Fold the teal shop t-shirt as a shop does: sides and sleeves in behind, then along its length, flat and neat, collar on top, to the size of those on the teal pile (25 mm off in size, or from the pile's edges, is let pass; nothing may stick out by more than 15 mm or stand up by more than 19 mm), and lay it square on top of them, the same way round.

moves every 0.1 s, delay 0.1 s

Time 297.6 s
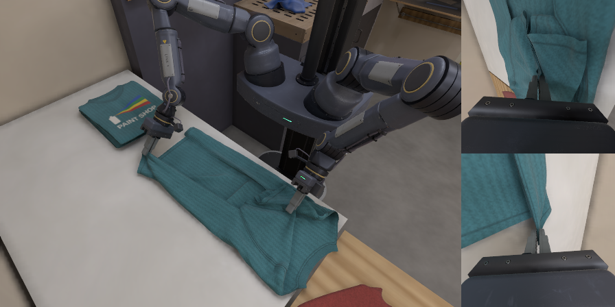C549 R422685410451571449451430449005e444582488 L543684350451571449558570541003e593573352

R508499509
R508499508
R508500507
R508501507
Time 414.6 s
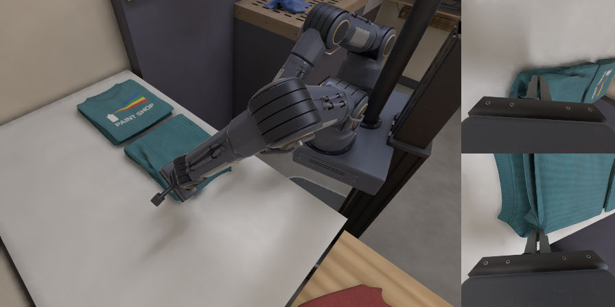C549 R495684413462585536439447559005e561577425 L451681370463586535438449559004e520570331

L497487507498500498500
L498486508498500498500
L497484509497500497500
L498484511497500497500
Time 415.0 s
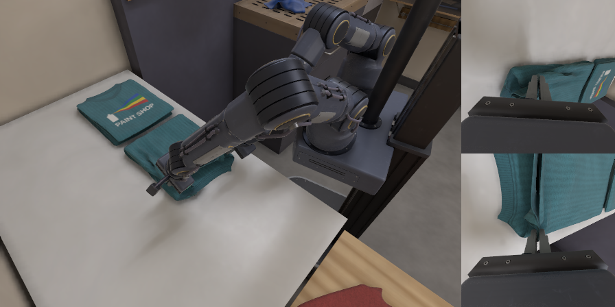C549 R495684413462585536439447559005e561577425 L450676373465588532436453560004e518565337

L497483511497500497500
L497483511497500497500
L497482513496500497500
L498481514496500496500
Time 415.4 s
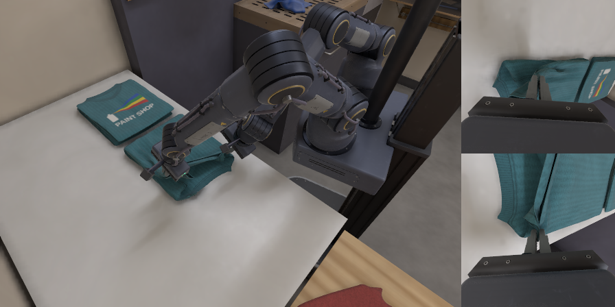C549 R495684413462585536439447559005e561577425 L448669378470591528434459563004e517558345

L498480515496500496500
L498482515497500496500
L499484515497500497500
L500486514497500497500
